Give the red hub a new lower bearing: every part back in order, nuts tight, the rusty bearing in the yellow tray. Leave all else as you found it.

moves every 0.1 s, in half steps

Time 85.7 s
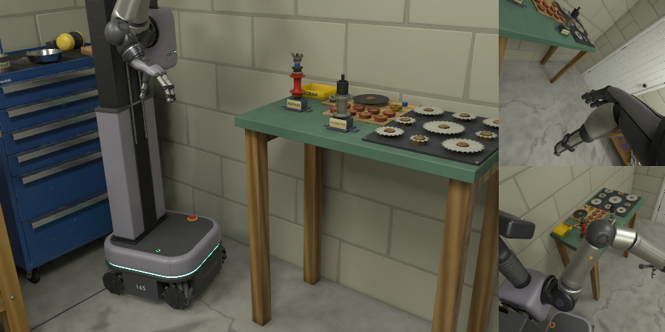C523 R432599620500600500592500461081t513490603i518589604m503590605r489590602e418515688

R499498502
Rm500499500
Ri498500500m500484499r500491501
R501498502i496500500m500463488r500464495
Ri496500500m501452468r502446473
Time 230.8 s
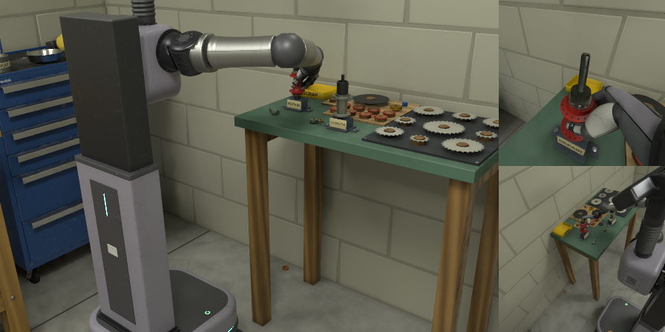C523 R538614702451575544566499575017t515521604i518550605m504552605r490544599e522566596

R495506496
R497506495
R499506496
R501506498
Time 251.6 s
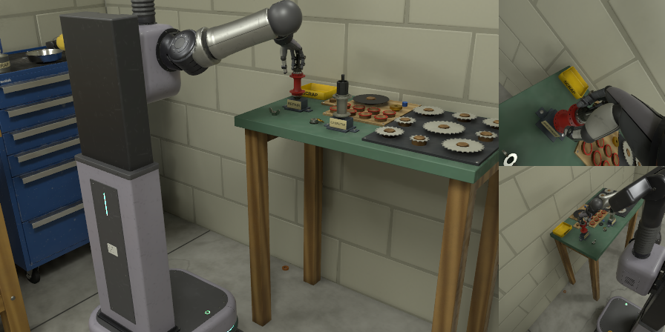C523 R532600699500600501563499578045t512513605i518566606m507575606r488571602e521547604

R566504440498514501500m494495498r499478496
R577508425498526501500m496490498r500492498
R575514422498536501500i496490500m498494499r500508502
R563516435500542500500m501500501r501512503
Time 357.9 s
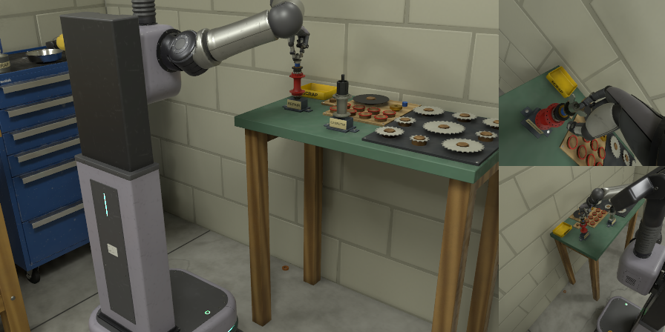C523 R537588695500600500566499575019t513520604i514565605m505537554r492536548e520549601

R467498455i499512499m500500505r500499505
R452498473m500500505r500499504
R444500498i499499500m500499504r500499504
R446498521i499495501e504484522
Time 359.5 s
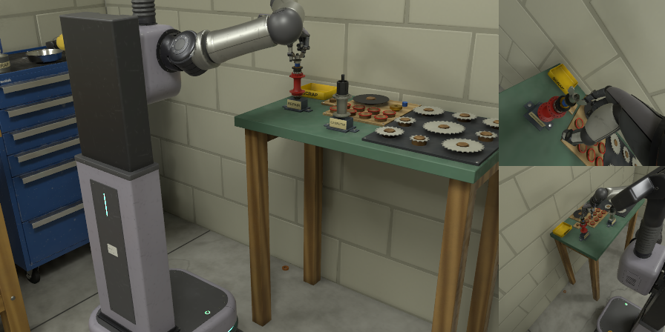C523 R536589692500600501565500576036t512508604i514576605m505537563r492534556e520552598

R443498494i498496500
R442498518i499493501
R457498539i500492501
R473500555i502492501
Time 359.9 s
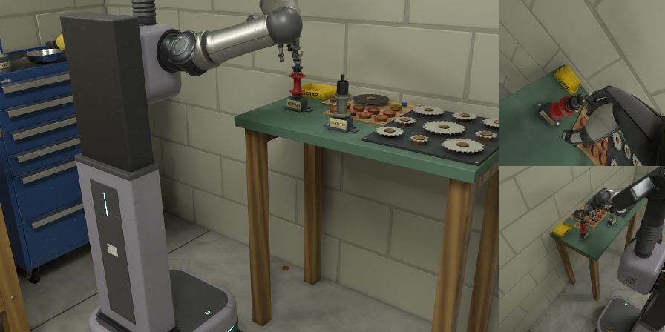C523 R528589691500600500566500575037t513507604i510577604m505537563r492534556e520549599

R498500558i503493501e507470552
R522500552e507482546
R544500534e507496527
R555500510i501503500e505508506
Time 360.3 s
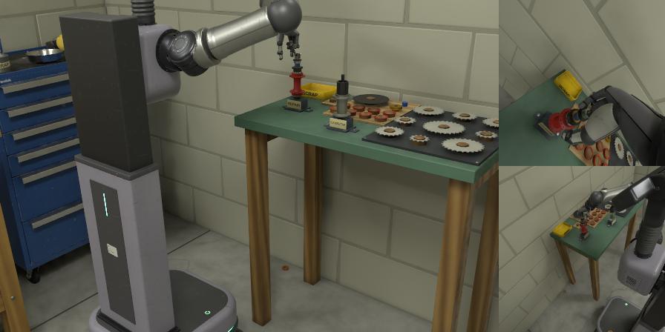C523 R530589700500600500565500576032t512507604i513566606m505537563r492534556e521545606

R551500484i501505500
R540500464i500506500
R519500449i499506500
R497500445
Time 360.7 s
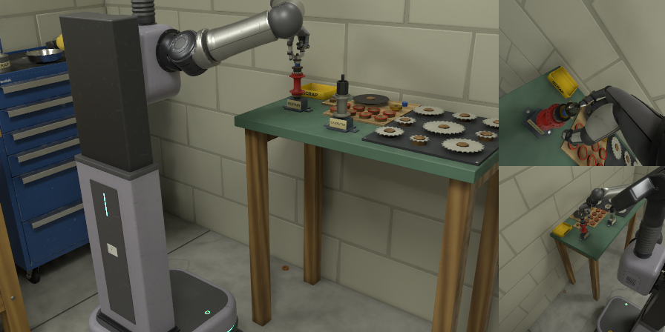C523 R537589696500600500565500576035t512508604i515572606m505537563r492534556e521549602

R472500452i498502499
R454500466
R443498489i498496500
R442498514
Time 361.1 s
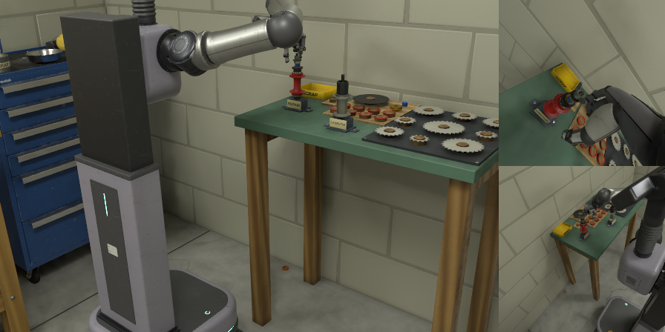C523 R532589690500600500565500576038t512507604i512579604m505537563r492534556e519553596

R454498536i500492501
R470498552i502492501
R496500557i503492501
R519500556i503495500
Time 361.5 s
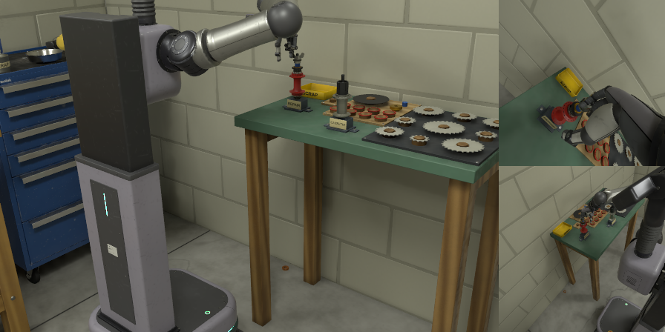C523 R526589696500600500566500575033t513507604i512569605m505537563r492534556e520547603

R541500537i502500500
R554500516i501503500
R551500488i500505500
R543500467i500506500
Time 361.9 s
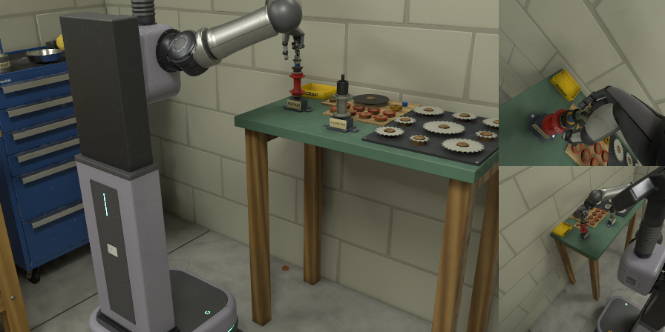C523 R534589700500600500565500576032t512508604i514567605m505537563r492534556e521546606

R523500450i499506500
R502500444i499506500
R475500449i498503500
R454498464i498499500
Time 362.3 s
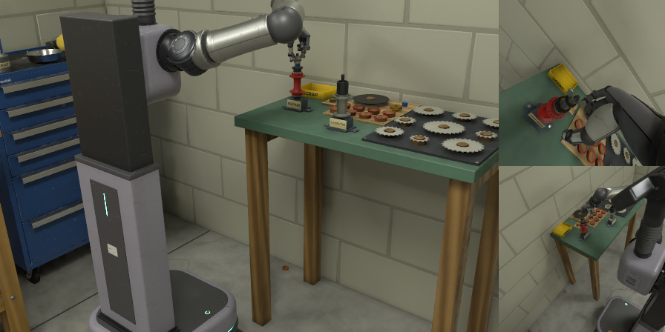C523 R536589692500600501565500576037t512508604i514577605m505537563r492534556e520551598

R443498487i498496500e499510489
R443500510i499494500
R452500534i500493500
R467500549i501493500
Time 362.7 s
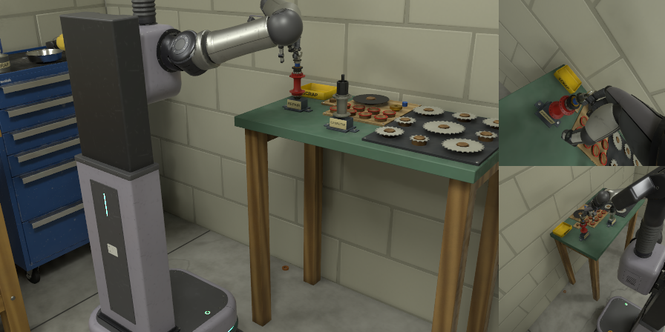C523 R528589691500600500566500575037t513507604i510576604m505537563r492534556e520551598

R492498556i502493501
R515500556i503495501
R538500540
R553502520i502502500
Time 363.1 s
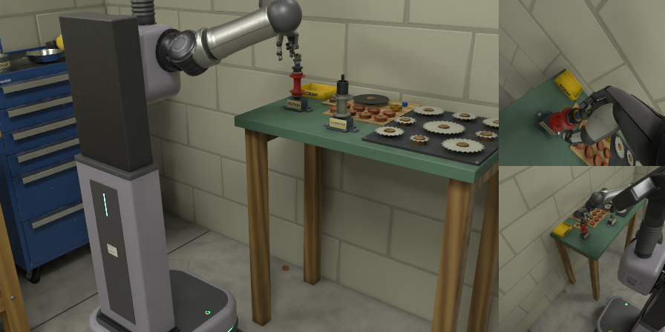C523 R529589700500600500565500576032t512507604i513566605m505537563r492534556e521545606

R555500491i501504500
R544500471i500506500
R521498458i499506500
R499500454i498506500
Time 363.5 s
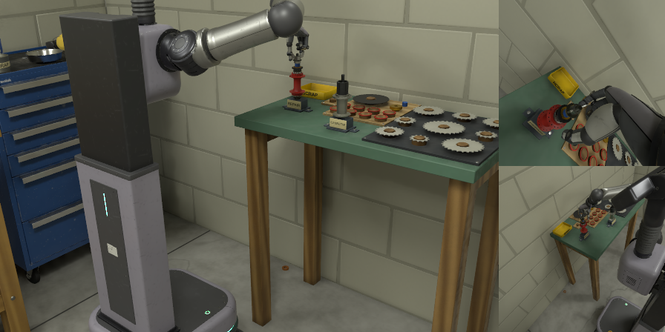C523 R536589697500600500565500576034t512508604i515571606m505537563r492534556e521548603

R489500466
R489500480
Ri498497500
hold
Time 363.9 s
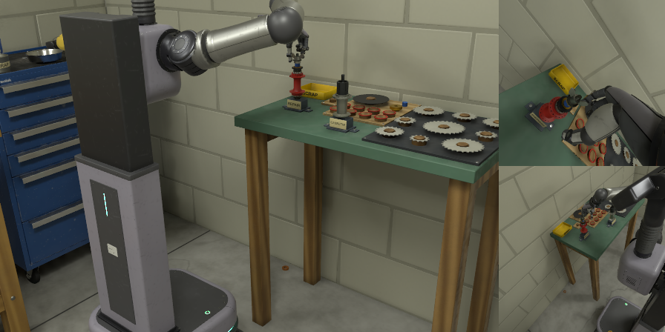C523 R536589693500600500565500576037t512508604i513577605m505537563r492534556e520551599

R496498499i499495500
Ri499494500
R497498497i499493500
R496498493i500493500
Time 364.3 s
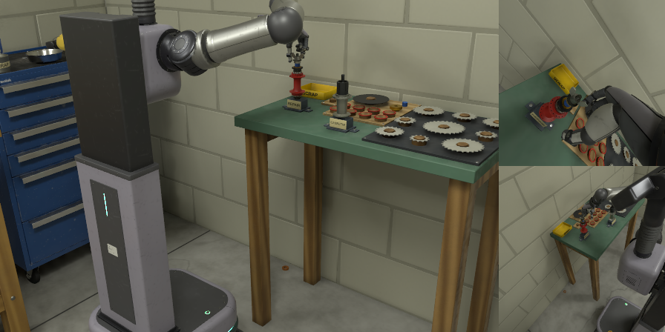C523 R536589692500600500565500576036t513507604i512575605m505537563r492534556e520551599

R493498489i500493500
R488498490
R486498492i500494500
R483498493
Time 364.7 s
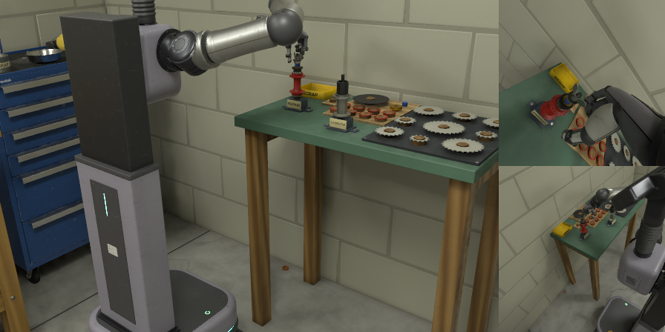C523 R535589691500600500565500576035t512507604i512573605m505537563r492534556e520552597

R483498495
R482498497i501495500
R482498499
R481498501
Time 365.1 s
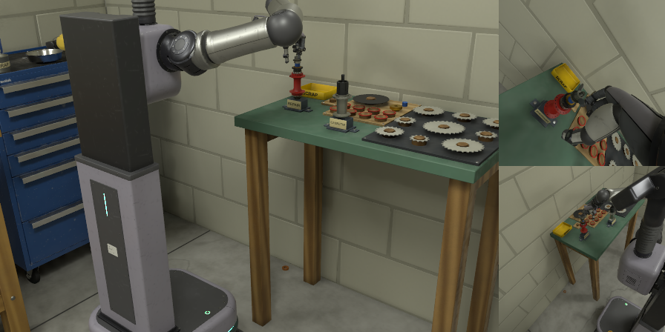C523 R532589690500600500565500576034t512508604i512572605m505537563r492534556e520552597

R480498503i501495501
R480498504i502496501
R479498506
R479498508
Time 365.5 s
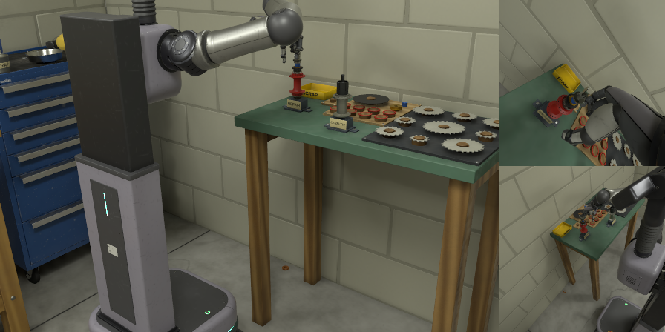C523 R530589690500600500566500575035t512508604i511573605m505537563r492534556e520551597

R480498511
R480498513i503494500
R481500515
R480500517i504494501
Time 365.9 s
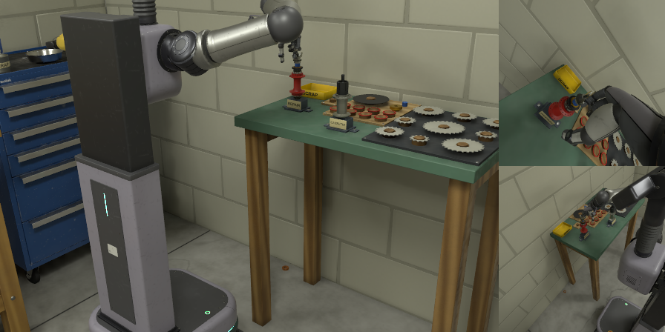C523 R529589692500600500567500575034t512508604i510572605m505537563r492534556e520549599

R496498501500500500500i505495501
hold
R497498497i505495501
Ri504495500
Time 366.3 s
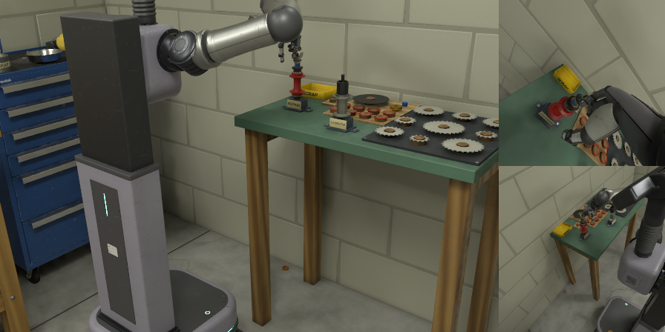C523 R529589692500600501567500574034t512508604i512571605m505537563r492534556e520550598

hold
Ri503496500
R493498502498496499500t500495500i503503501
R496496499499494498500i503504501
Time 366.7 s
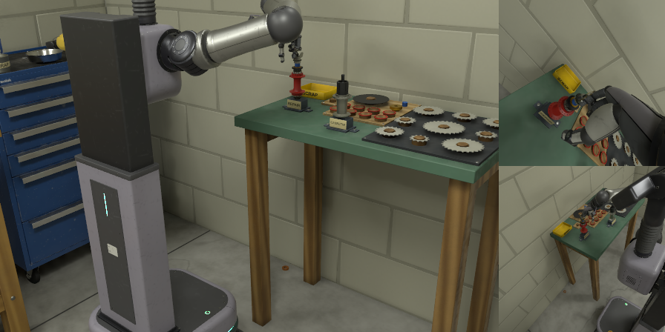C523 R529589691500600500567500574035t512507604i514572605m505537563r492534556e520550598

R498486499499492498500i503504501
R499466502i503503500
R499450496500500500500i502503500
R498444479500508500500
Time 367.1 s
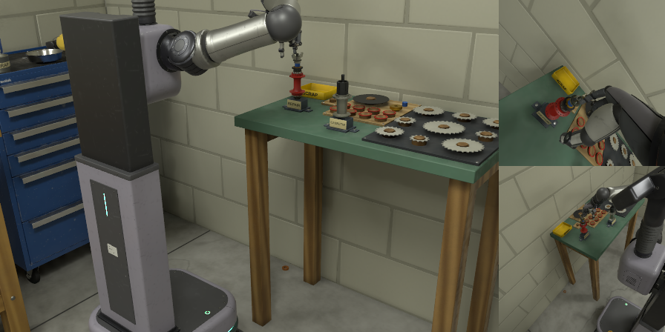C523 R530585691500600500565500576041t512503604i516576606m505537563r492534556e519549598

R498450456500518500500i499502499
R501462432500528500500i497499499
R502472415500536500500
R502478407500540500500i498499500e491560453
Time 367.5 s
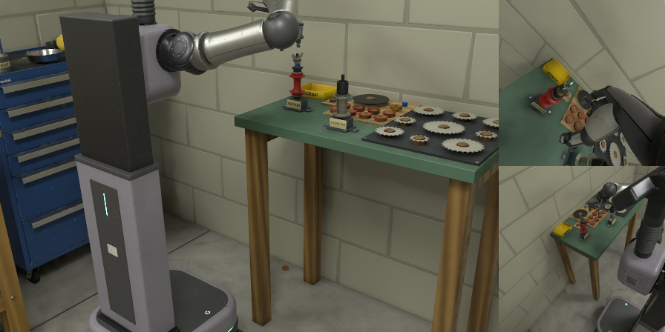C523 R530578679500600500577500564042t512502604i513576605m505537563r492534556e517552592

R501480404500542500500e491564460
R502480402498542499500e490562464
R502482417498538499500
R499488446
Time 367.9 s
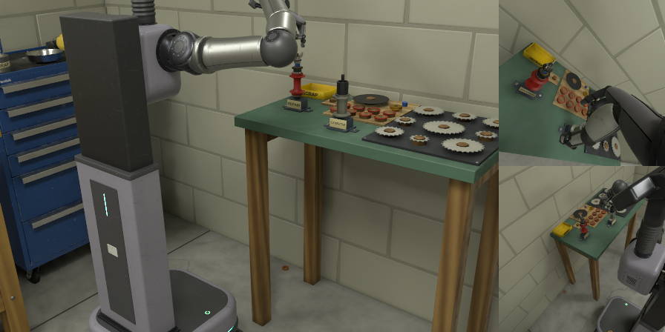C523 R530575665500600500589500547042t512502604i513576605m505537563r492534556e516563585

hold
hold
hold
hold
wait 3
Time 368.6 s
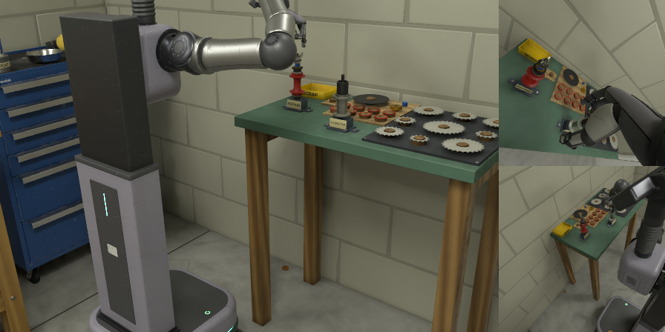C523 R530574662500600500591500542042t512502604i513576605m505537563r492534556e515564584

B501502499
B504507497
B508515495
B512523493
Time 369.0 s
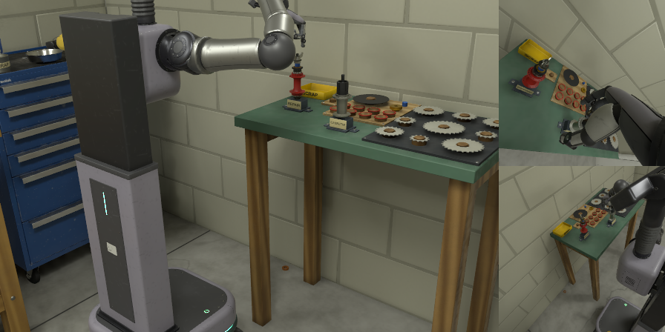C523 R530574663500600500591500541042t512502604i513576605m505537563r492534556e513564587

B516531491
B519538488
B522543486
B525548484
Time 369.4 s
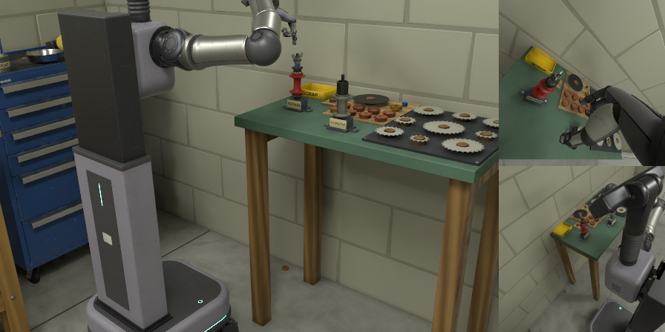C523 R524574674500600500592500539042t512502604i513576605m505537563r492534556e505564600

B528553483
B530557482
B532559481
B532561480
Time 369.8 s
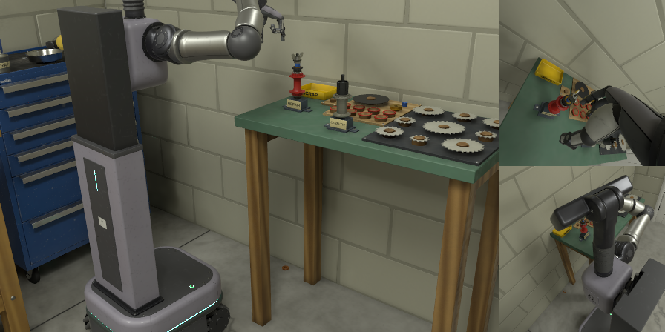C523 R516574693500600500594500534042t512502604i513576605m505537563r492534556e493564621

B532561480
B532561480
B532559481
B530557482
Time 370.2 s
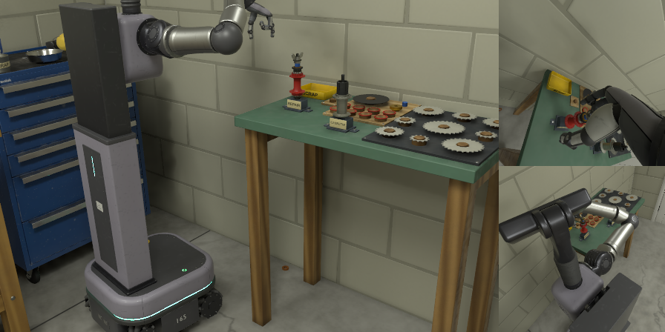C523 R508574718500600500596500527042t512502604i513576605m505537563r492534556e480564644

B528553483
B526549484
B523543486
B519537488
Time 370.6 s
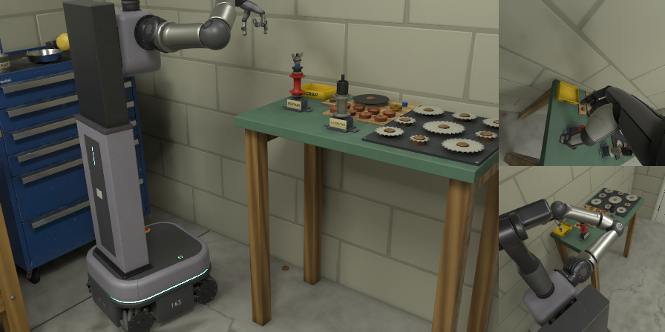C523 R503574737500600500597500523042t512502604i513576605m505537563r492534556e472564664

B516531490
B512524492
B508516495
B504508498
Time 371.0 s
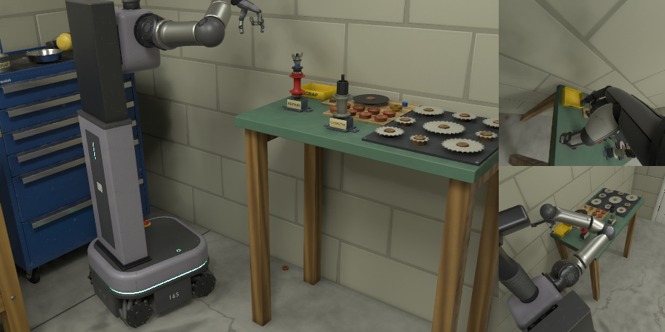C523 R500574746500600500598500520042t512502604i513576605m505537563r492534556e468564674

hold
hold
hold
hold
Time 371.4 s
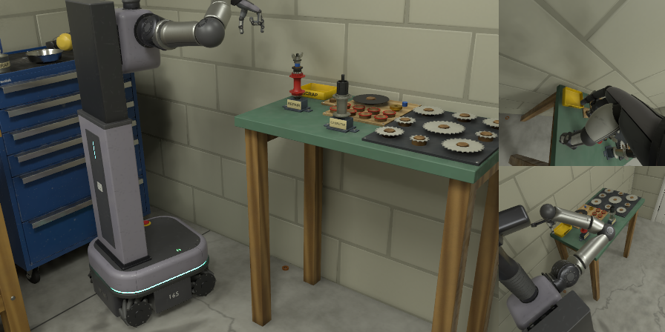C523 R500574746500600500598500520042t512502604i513576605m505537563r492534556e468564674

hold
hold
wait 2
Rt500498500i500502500
Rt500494501i500507500
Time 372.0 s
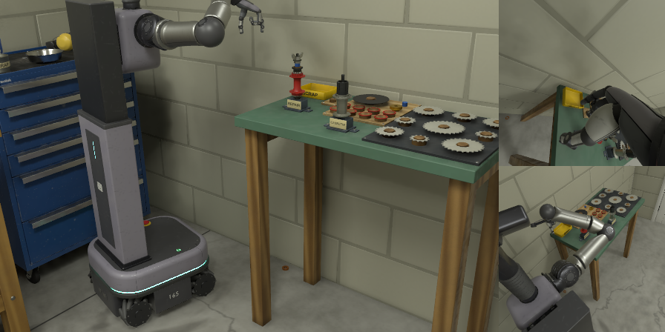C523 R500574746500600500598500520043t512502604i513577605m505537563r492534556e468564674

Rt500490500i500510499
Rt500489499i500510499
hold
Ri500503499
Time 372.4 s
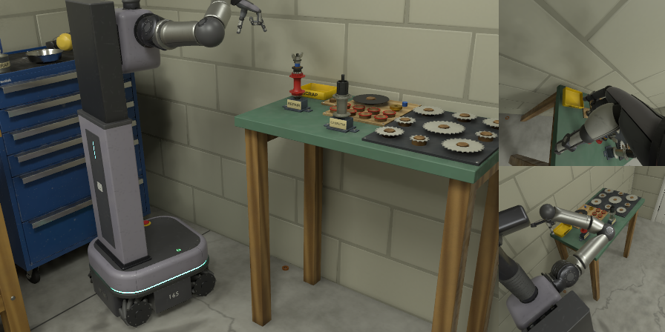C523 R500574746500600500598500520060t512490603i513587604m505537563r492534556e468564674

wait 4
R502502509
R508510523502504501500
R517520542501508502500
R525536564503510503500
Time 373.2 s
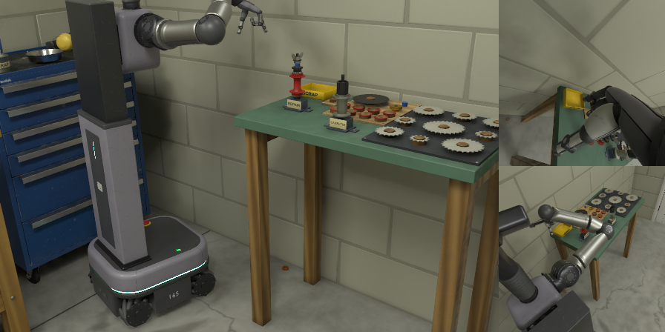C523 R501575748500600500598500519060t512489603i513587604m505537563r492534556e469562676

R531552580503514503500
R536572590505516504500e531436557
R537592594505520504500e535430573
R539610593506522502500e535426587
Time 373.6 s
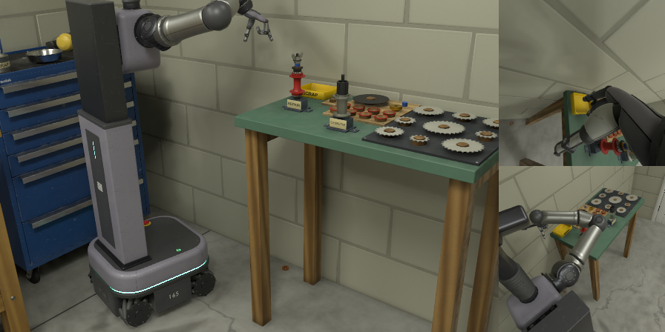C523 R507584761498600502599502511060t512489603i513587604m505537563r492534556e474551685

R537628586506522502500e535432606
R534642575504522499500e532438616
R532648560504520499500e528448625
R529646542503518497500e522460632
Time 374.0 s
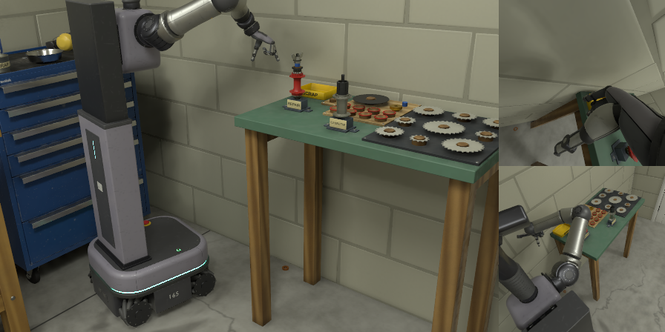C523 R513606775497600505600503498060t512489603i513587604m505537563r492534556e480540704

R526638526504516495500e515472632
R521624513504514495500e509482626
R520606504503510497500e501490615
R518588497501506496500e497496603
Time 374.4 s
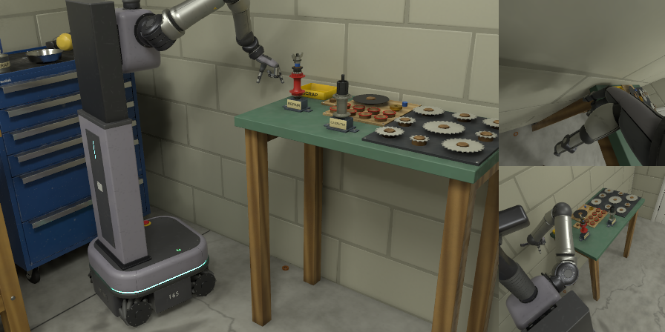C523 R518631780500600507599501488060t512489603i513587604m505537563r492534556e482536725

R514568496501504498500e495504588
R510550495e494506569
R506532495501502498500e495504546
Re496502528
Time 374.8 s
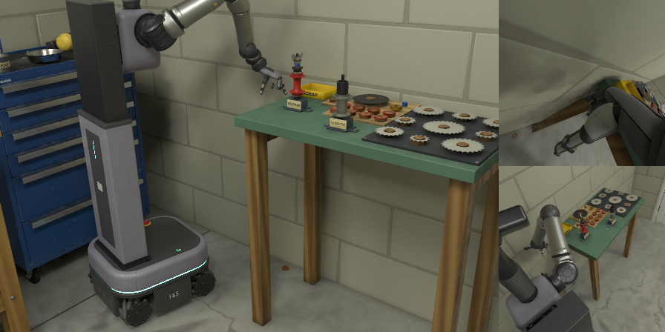C523 R520642779500600507599501486060t512489603i513587604m505537563r492534556e481537738

hold
hold
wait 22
R498500501
R498504501
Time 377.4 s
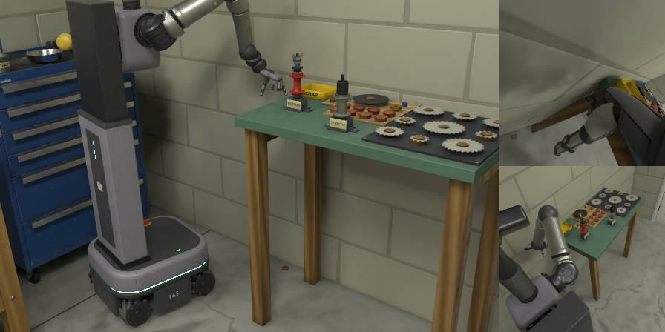C523 R521642779501600507599500486060t512489603i513587604m505537563r492534556e480537740

R499510502e500512500
R499518502e500520500
R498526499e498528499
R498532499e498534499
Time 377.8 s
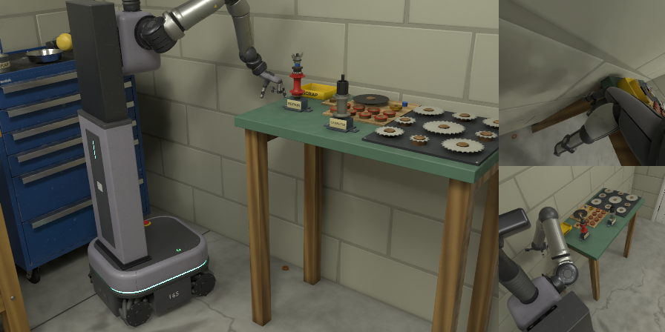C523 R521645779501600507599500486060t512489603i513587604m505537563r492534556e481540740

R498540499e498542499
R498548501e500550500
R498556501e502556501
R498564501e505562504
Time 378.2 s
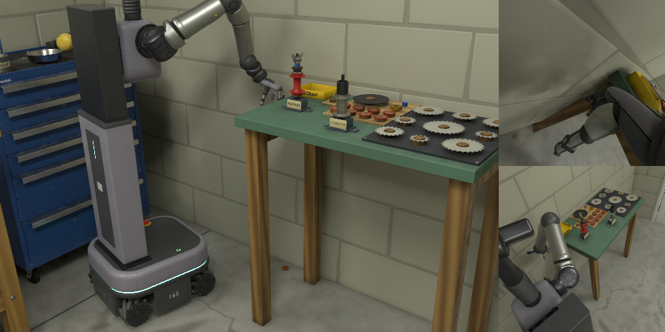C523 R521652779501600507599500486060t512489603i513587604m505537563r492534556e481548740

R498558501e504558501
R498556501e502556501
R498552501e500554500
R498554499e500556500
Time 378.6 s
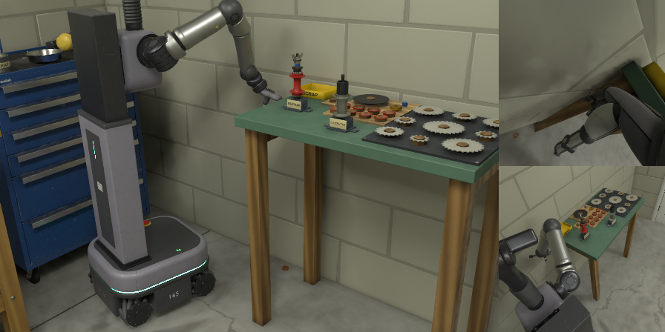C523 R521664779501600507599500486060t512489603i513587604m505537563r492534556e481558740

R498554499e500554500
R498550499e500552500
R498548501e500550500
R498548501e500550500
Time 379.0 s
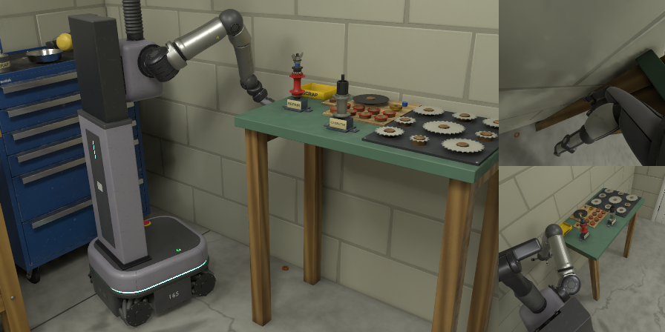C523 R521672779501600507599500486060t512489603i513587604m505537563r492534556e481567740

R499548502e500550500
R500548500e500550500
R498548499e500550500
R498548499e500550500
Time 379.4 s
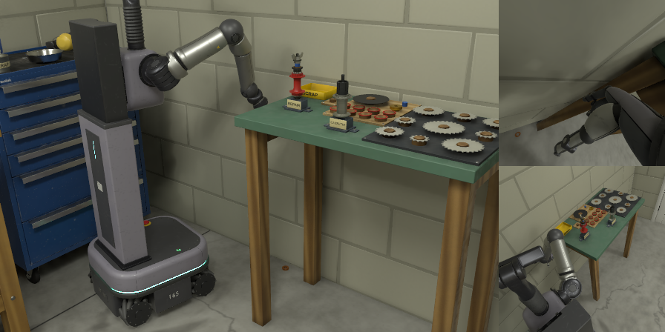C523 R521681779501600507599500486060t512489603i513587604m505537563r492534556e481575740

R498548501e500550500
R498548501e500550500
R498550501e500552500
R498550499e500552500
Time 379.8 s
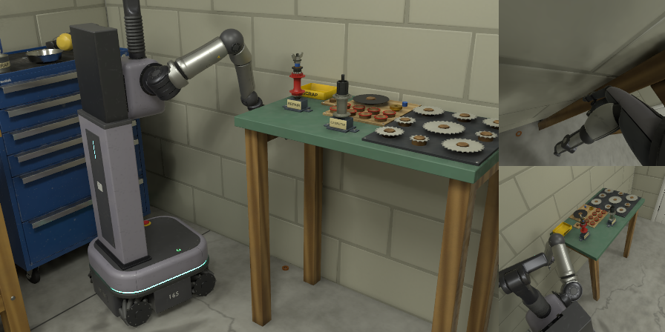C523 R521690779501600507599500486060t512489603i513587604m505537563r492534556e481584740

R498550499e500552500
R500548500e500550500
R499548502e500550500
R499548502e500550500
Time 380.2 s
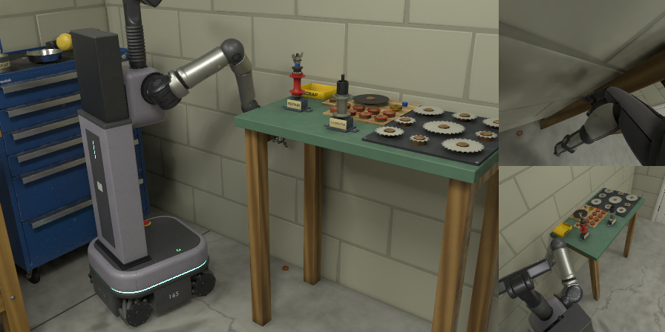C523 R521698779501600507599500486060t512489603i513587604m505537563r492534556e481592740

R498548501e500550500
R498548499e500550500
R498548499e500550500
R498546499e498550499
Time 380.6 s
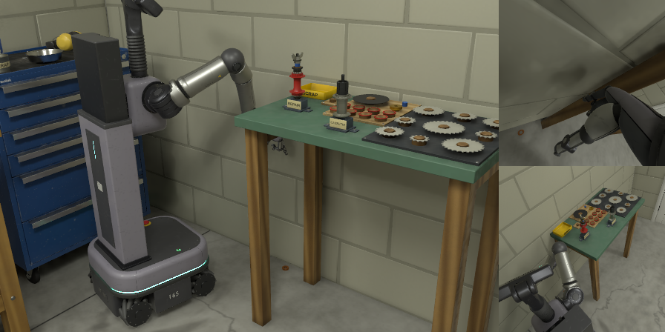C523 R521706779501600507599500486060t512489603i513587604m505537563r492534556e481601740

R498550501e498552499
R498554501e500556500
R499552502e500554500
R500550500e500552500
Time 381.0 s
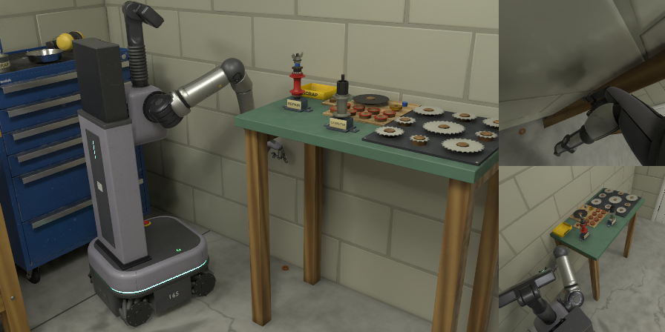C523 R520716779501600507599500486060t512489603i513587604m505537563r492534556e481610740

R500548500e501550498
R498548499e500550500
R498550499e500552500
R498552501e500554500
